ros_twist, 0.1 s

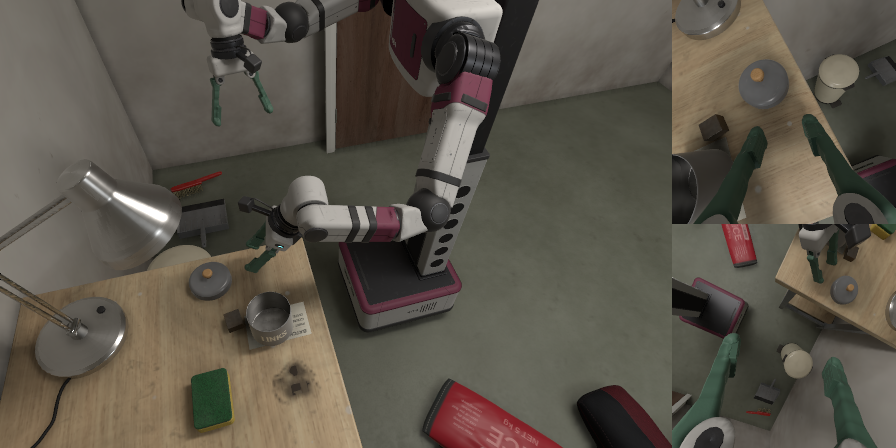R 509 86 1136, -1 29 -96, 98 20 5, 100. L 548 316 942, 58 -10 -81, -18 -98 -1, 46. Camera 523 856 1690, -18 -60 -78, -96 27 1

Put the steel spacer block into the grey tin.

right_twist: {linear: {x: 0.000, y: 0.000, z: 0.000}, angular: {x: 0.00, y: 0.00, z: 0.00}}
right_gripper: {position: 0.100}
left_twist: {linear: {x: -0.192, y: 0.108, z: -0.026}, angular: {x: 0.00, y: -0.11, z: 0.25}}
left_gripper: {position: 0.046}
